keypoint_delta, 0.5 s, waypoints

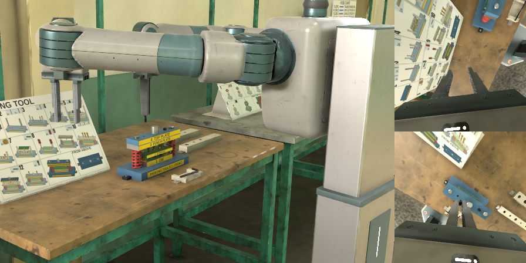R -163 364 1700, 0 100 0, 17 0 98, 10. L -378 349 1502, 0 100 0, 98 0 -19, 49. Base. Camera 579, 1 24 97, 100 -3 0

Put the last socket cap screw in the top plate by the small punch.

R495522489502499509495499489 L501500501 B500500500
